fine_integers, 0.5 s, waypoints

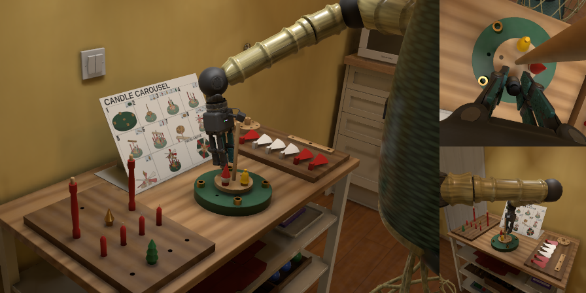R 650 -340 111, -24 6 -97, 25 97 0, 26. Base. Camera 143 893 752, 36 -84 -41, -91 -41 6
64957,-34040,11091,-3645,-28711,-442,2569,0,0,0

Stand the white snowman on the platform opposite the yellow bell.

64913,-33932,10197,-3729,-28688,-514,0,6,0,-3
